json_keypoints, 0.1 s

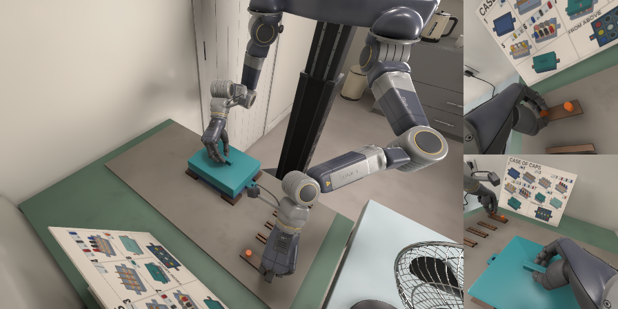R 463 -90 102, 1 41 -91, 100 1 2, 11, tips 16 33 124, 24 59 126, 6 59 125, -10 43 56, -21 40 53. L 656 222 45, 0 0 -100, -96 -26 0, 8, tips 16 -34 124, 24 -58 125, 6 -56 125, -9 -40 60, -21 -40 54. Base. Camera 888 269 656, -57 -43 -70, -62 79 2
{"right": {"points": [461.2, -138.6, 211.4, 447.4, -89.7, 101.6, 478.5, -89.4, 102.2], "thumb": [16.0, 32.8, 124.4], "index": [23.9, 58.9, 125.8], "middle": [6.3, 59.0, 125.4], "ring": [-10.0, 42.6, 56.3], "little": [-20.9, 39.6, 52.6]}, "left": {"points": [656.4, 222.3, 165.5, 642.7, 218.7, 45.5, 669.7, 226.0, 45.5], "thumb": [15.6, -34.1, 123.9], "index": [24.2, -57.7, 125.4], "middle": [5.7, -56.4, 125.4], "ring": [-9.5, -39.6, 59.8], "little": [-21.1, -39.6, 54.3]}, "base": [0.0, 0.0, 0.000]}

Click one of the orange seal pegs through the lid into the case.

{"right": {"points": [461.6, -138.5, 211.0, 453.1, -89.7, 101.3, 473.0, -89.5, 101.6], "thumb": [16.5, 36.9, 123.4], "index": [23.4, 56.4, 125.3], "middle": [6.3, 57.0, 124.9], "ring": [-10.5, 42.1, 56.6], "little": [-20.4, 39.9, 52.7]}, "left": {"points": [656.5, 222.2, 176.6, 646.7, 219.6, 56.6, 666.0, 224.9, 56.6], "thumb": [16.6, -47.6, 119.4], "index": [22.3, -49.7, 122.9], "middle": [5.7, -48.9, 121.9], "ring": [-9.5, -39.7, 57.6], "little": [-21.1, -40.5, 52.7]}, "base": [0.1, 0.0, 0.000]}
